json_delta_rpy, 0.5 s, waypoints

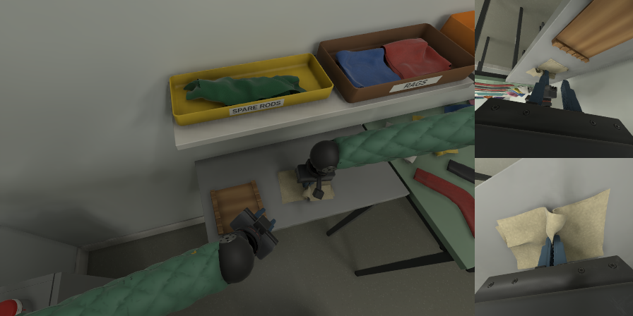R 701 -85 14, 7 0 -100, 14 99 1, 3. L 584 108 124, 49 -54 -69, 84 51 19, 30. Base. Camera 417 211 748, 52 -9 -85, -21 -98 -3

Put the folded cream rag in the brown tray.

{"right": {"position": {"x": -5.8, "y": 0.0, "z": 31.7}, "rotation": {"roll": -0.5, "pitch": -2.4, "yaw": 0.0}, "grip": 0.00}, "left": {"position": {"x": 0.1, "y": 0.0, "z": -0.1}, "rotation": {"roll": 0.1, "pitch": 0.0, "yaw": 0.0}}, "base": {"forward": -0.1, "left": 0.0, "turn_left": 0.0}}
